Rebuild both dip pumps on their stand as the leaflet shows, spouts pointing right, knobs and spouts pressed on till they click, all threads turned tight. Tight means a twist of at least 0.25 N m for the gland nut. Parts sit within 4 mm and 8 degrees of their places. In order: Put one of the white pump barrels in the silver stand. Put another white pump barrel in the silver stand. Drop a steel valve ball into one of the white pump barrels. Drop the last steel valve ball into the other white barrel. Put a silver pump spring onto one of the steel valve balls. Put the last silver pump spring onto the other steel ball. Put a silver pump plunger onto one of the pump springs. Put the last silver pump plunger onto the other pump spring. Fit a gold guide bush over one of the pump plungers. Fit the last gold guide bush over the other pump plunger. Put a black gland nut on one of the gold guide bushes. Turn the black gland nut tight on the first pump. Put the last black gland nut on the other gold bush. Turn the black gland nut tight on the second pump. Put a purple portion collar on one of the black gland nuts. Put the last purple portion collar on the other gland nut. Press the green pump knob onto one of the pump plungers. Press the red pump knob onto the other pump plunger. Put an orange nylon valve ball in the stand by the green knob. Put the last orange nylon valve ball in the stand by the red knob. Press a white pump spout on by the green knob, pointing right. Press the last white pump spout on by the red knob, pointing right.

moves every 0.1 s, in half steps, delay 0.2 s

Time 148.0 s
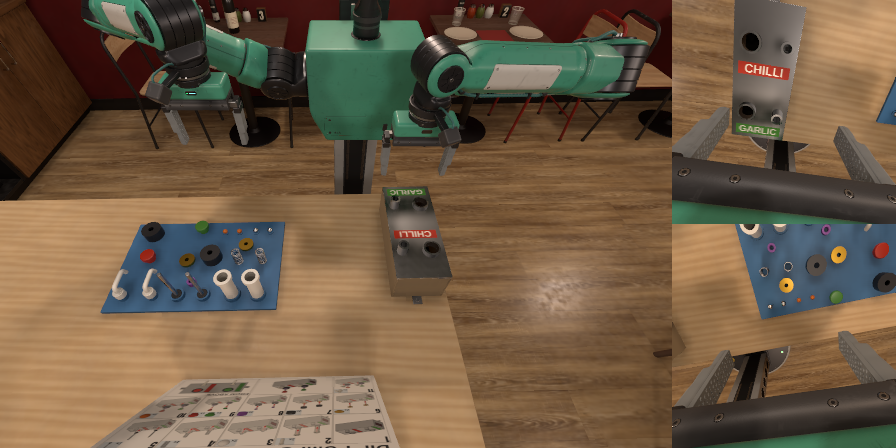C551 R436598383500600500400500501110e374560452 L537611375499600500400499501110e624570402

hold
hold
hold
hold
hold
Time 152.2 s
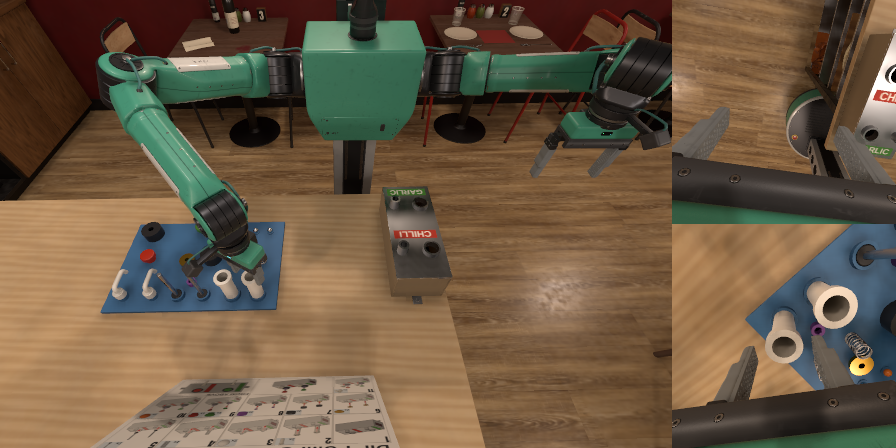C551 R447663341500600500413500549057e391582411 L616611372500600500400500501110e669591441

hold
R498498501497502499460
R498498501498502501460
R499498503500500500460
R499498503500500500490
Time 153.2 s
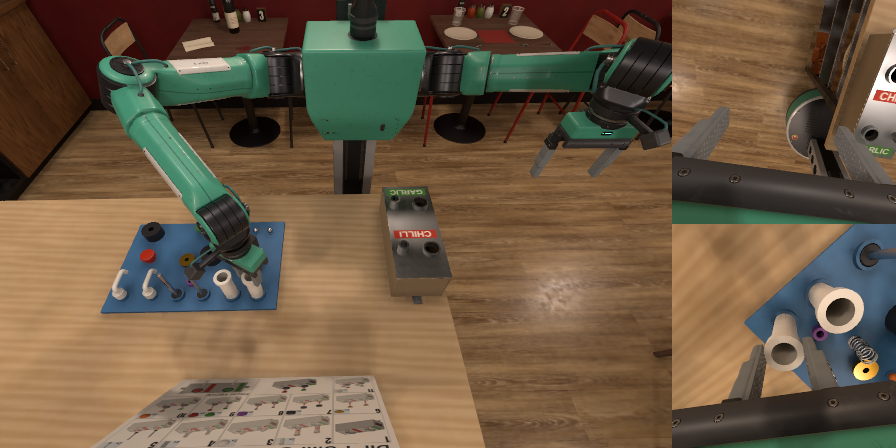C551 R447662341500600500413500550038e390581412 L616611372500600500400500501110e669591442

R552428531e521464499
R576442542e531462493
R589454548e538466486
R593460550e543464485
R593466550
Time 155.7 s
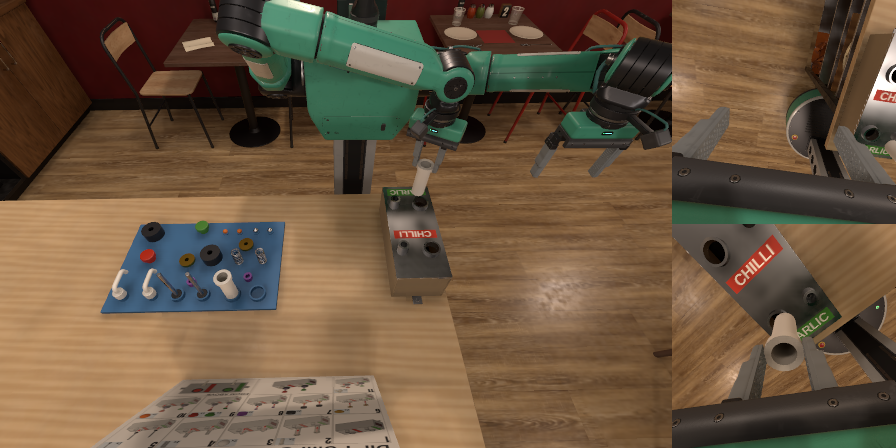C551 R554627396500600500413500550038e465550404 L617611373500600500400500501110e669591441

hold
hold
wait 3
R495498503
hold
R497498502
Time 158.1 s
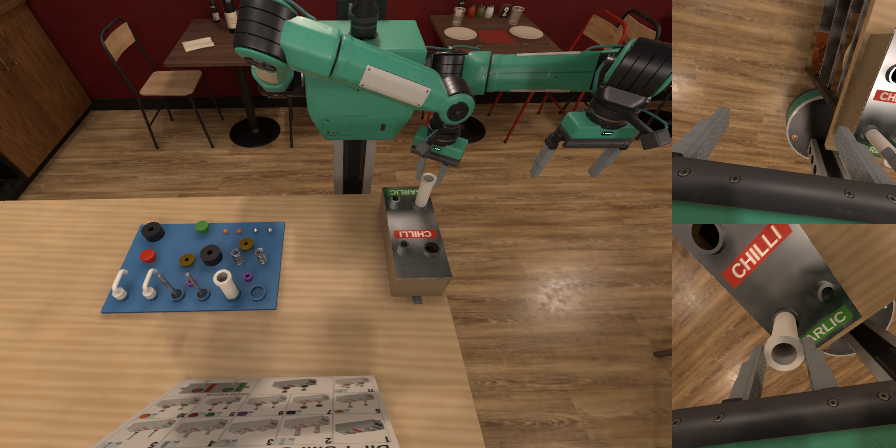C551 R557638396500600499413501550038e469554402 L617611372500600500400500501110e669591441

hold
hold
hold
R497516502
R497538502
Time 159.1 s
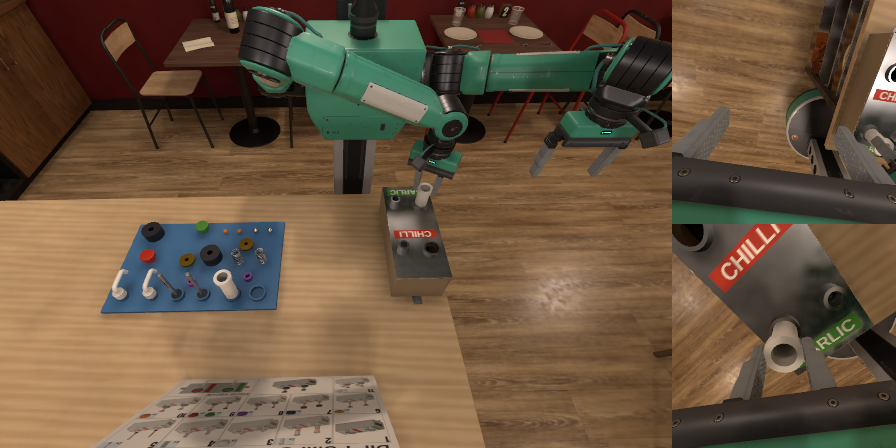C551 R557654396500600500413500549037e473561398 L617611372500600500400500501110e669591441

R497506502
hold
hold
hold
hold
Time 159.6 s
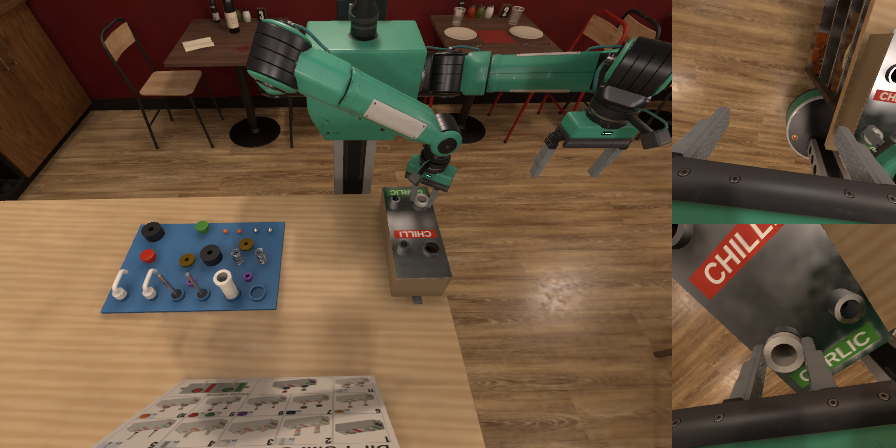C551 R556659396500600500413500549037e474562397 L617611372500600500400500501110e669591441

R499498503499500498516
hold
R497498502
hold
R497488502
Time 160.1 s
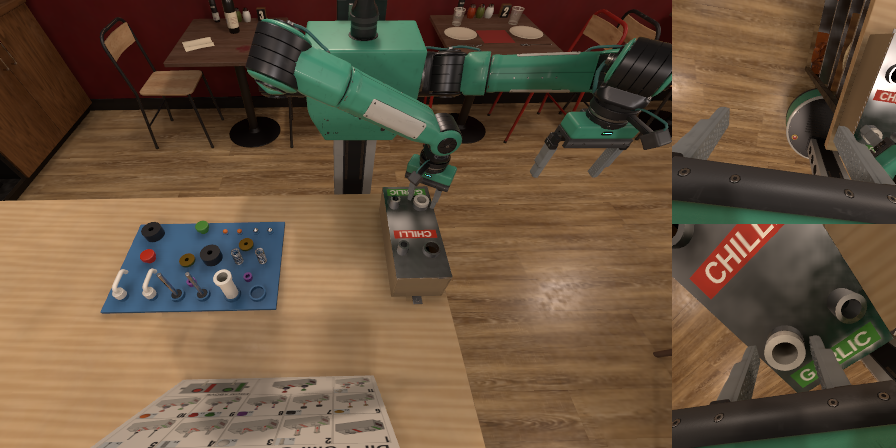C551 R557659396501600500413501549053e473562397 L617611372500600500400500501110e669591441

R496472500
R476458492500502500500
R443454477
R415458466500504500500
R398466458500506500500e406482505
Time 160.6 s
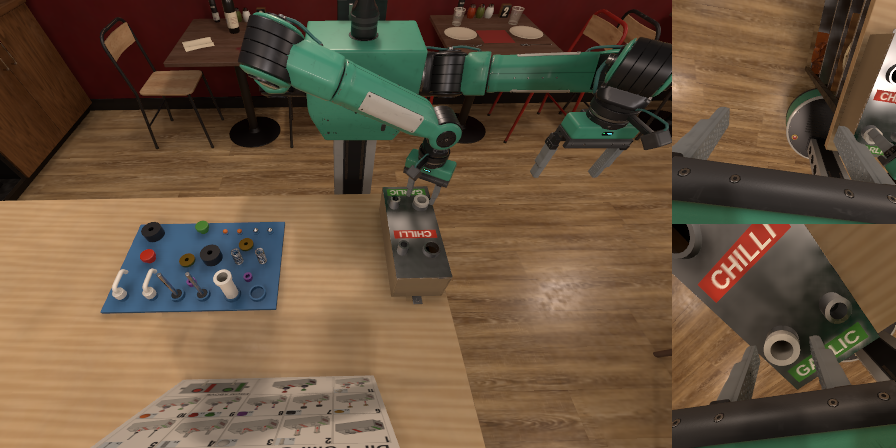C551 R552652394500600500413501550053e466559398 L617611373499600500400499501110e669591441

R392474456500506500504
R392478456
R392484456499504503500
R393486454499506503500e408504515
R393488454e411504520
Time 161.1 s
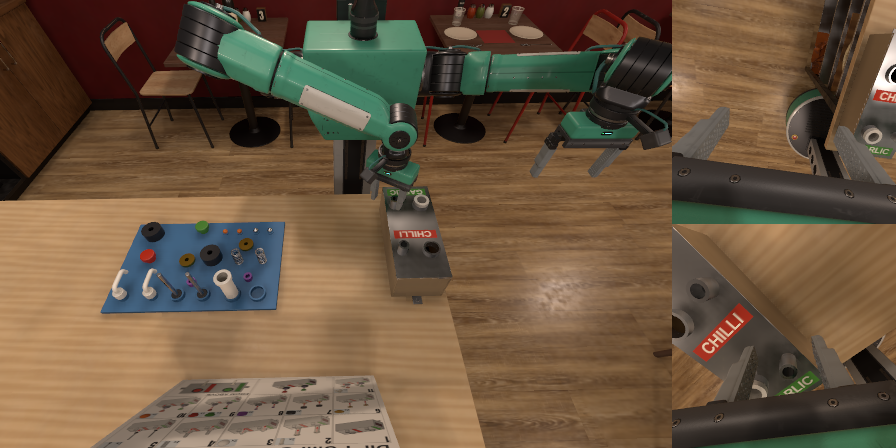C551 R524645382501600500416501554057e439556400 L617611373500600500400500501110e669591441

R391488455500504500500e412510522
R390490456500506500500e415516523
R390492456e421518524
R391494455500504500500
R391496455501506502500
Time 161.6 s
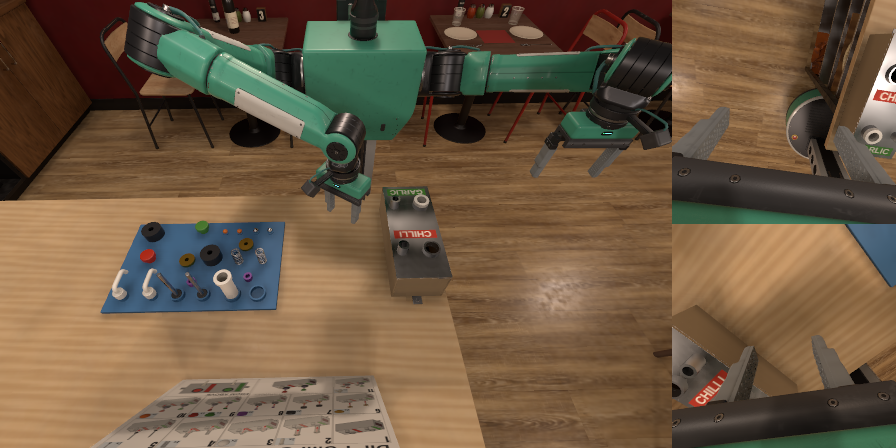C551 R496643370501600500418501557057e416559407 L616611373500600500400500501110e669591441

R391500455499506503500
R391502455498504501500e442522527
R391502455500504500500e446522527
R391502455500504500500e451526524
R394508455498506501500e456528520
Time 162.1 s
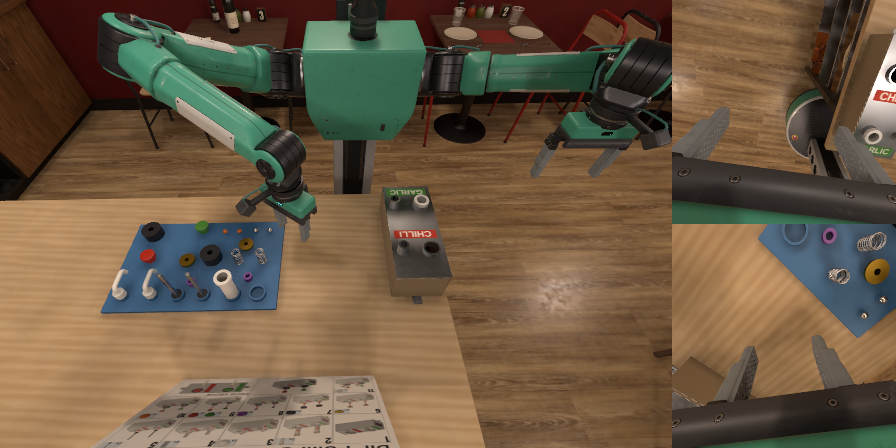C551 R468643358500600500421500561057e398565414 L617611372500600500400500501110e669591442

R394514455e455544514
R397518456498504501500e457552510
R401524458500504500500e467548507
R414528464500504500500
R435532475500504500500
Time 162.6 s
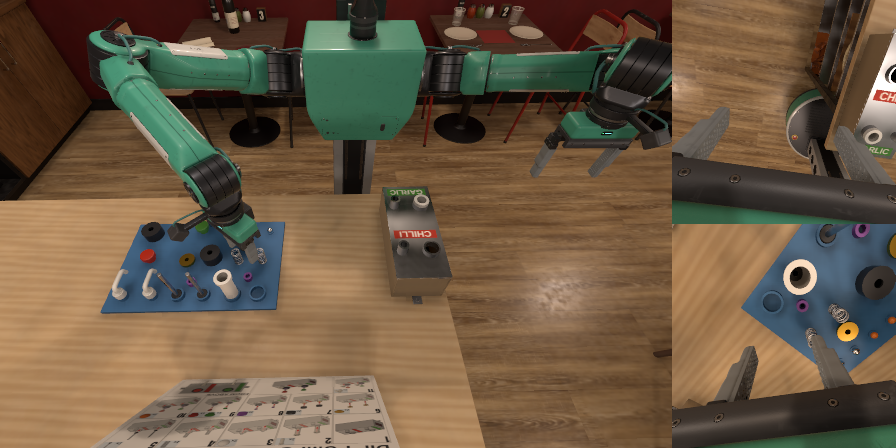C551 R441648346500600500423500564057e386575419 L616611372500600500400500501110e669591442

R459532483
R478530490498502501500
R491520496
R497510502
hold
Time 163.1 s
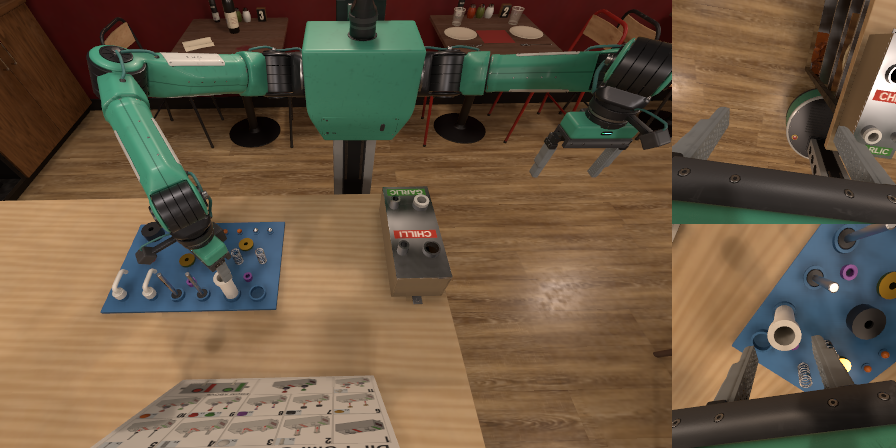C551 R431656341500600500424500566057e383581419 L616611372500600500400500501110e669591441

R499498503
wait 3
R501498502
hold
R501498502
hold
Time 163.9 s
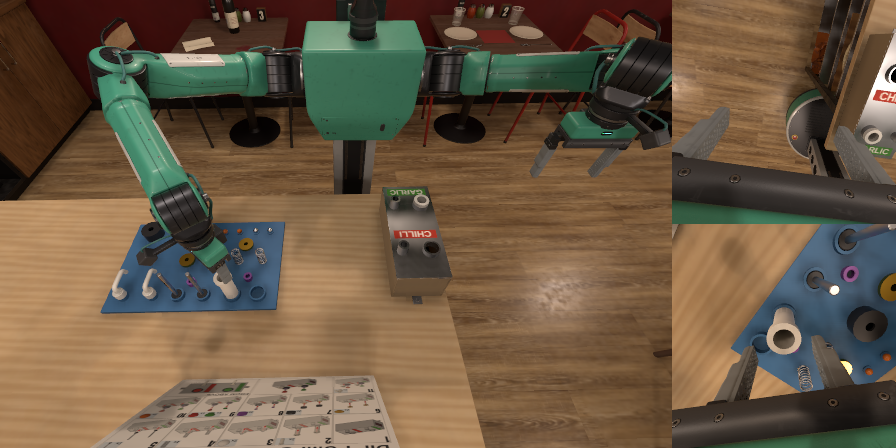C551 R431656341500600500424500566057e383581419 L616611372500600500400500501110e669591441

hold
R499512503
R498526501
R498534501
R500534500
R499524503e499522491
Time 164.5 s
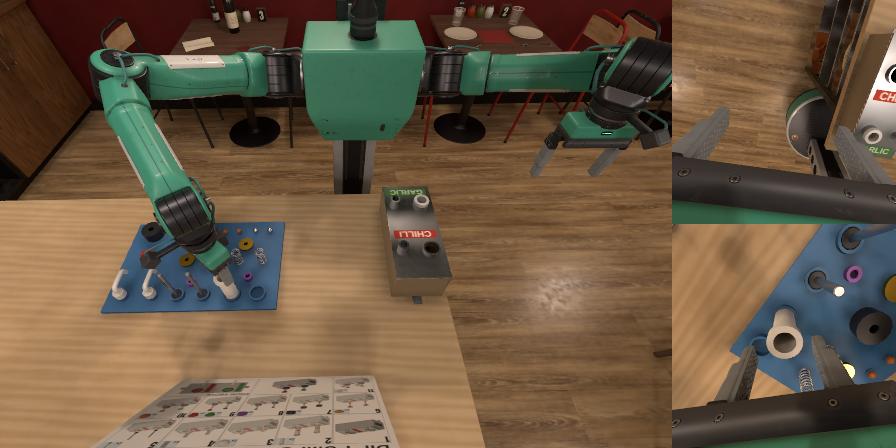C551 R431661341500600500424500566057e383583418 L616611372500600500400500501110e669591441

R499512503e499522491
Re498514497
hold
hold
R501498502500500500460
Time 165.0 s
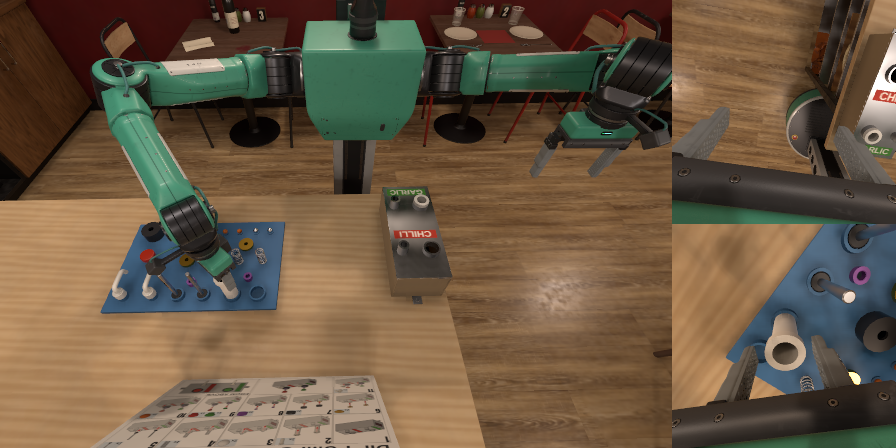C551 R431664341500600500424500566057e382586418 L616611373500600500400500501110e669591442

R501498502500500500460
R499498503500500500460
R499498503500500500490
R499496503500500500490
R499480503500500500490
R502460503
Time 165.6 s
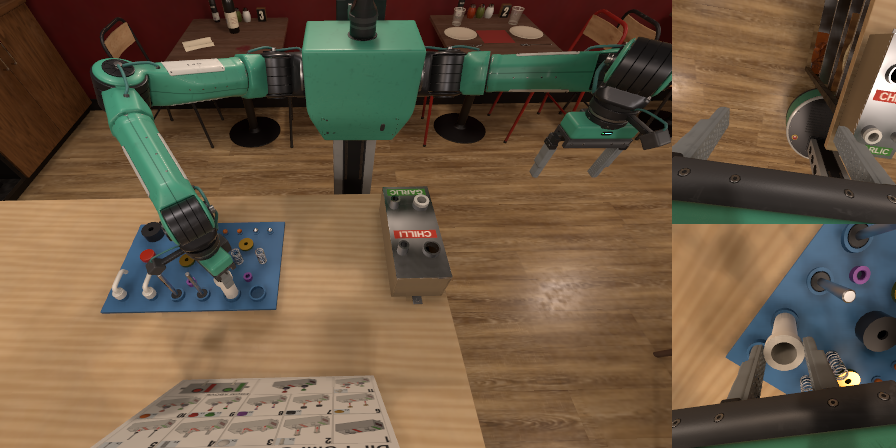C551 R431664341500600500424500566040e382586418 L616611372500600500400500501110e669591442

R518436505
R538422507
R568426511
R592440515e544462472
R603454518501500502500e554462466
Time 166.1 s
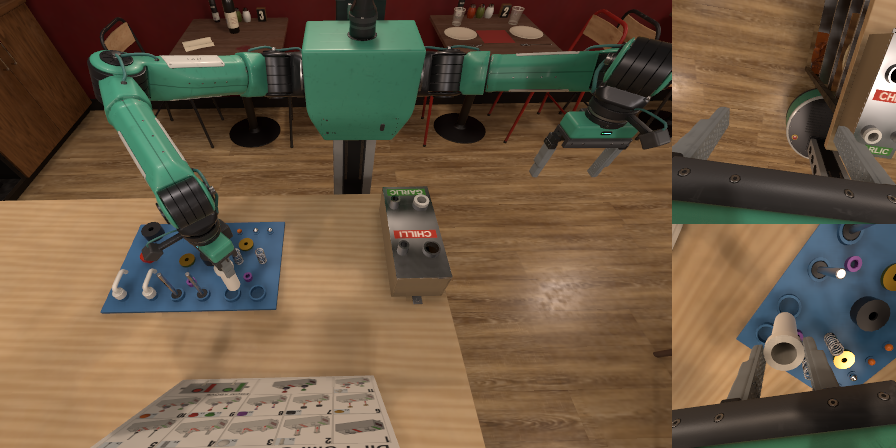C551 R438649342500600500425500566040e385580417 L616611373500600500400500501110e669591442

R608458518e558466464
R609462519e560468465
R609464519
R609466519
R609470519
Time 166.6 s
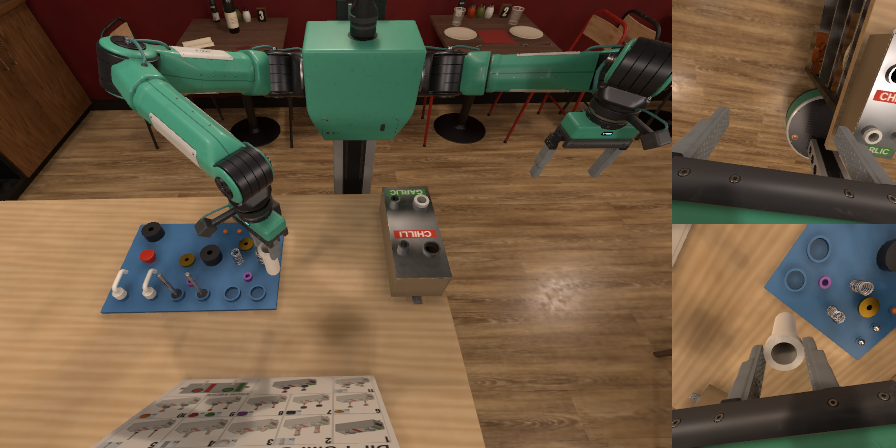C551 R467638346499600500425499566040e399571409 L616611372500600500400500501110e669591441

R610472518e576476467
R610472518e582474470
R610472518e584478471
R609476519e585486473
R610478518e590488474
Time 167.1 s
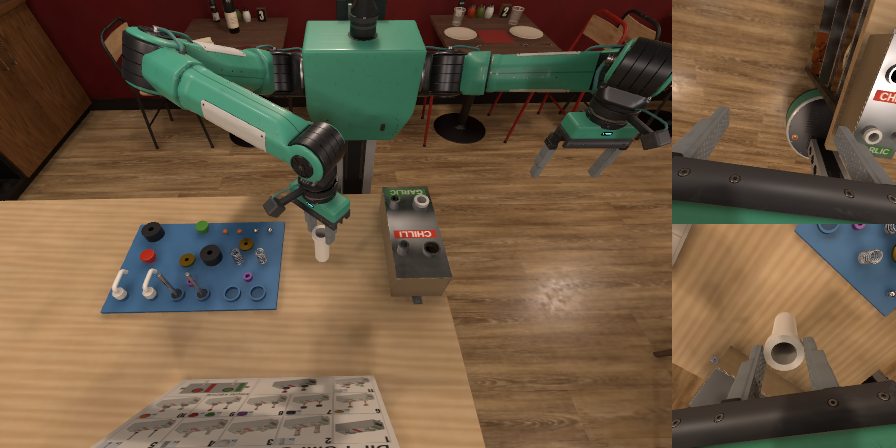C551 R496631350499600500425499566040e419564401 L617611372500600500400500501110e669591442

R612480520e593490479
R612482520e597492482
R612486520e599498485
R610488518e600502487
R610494518e602506490
